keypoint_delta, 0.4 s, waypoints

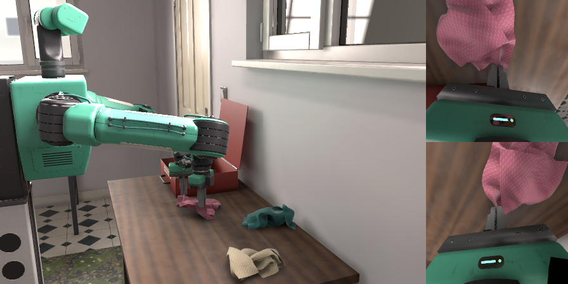R -50 551 1331, 0 100 1, 46 0 89, 3. L -128 555 1464, 0 100 0, -99 0 -10, 3. Base. Camera 618, 0 23 97, 100 2 0

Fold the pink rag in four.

R482454472493501508501500503 L481453502497499490505499495 B500500501
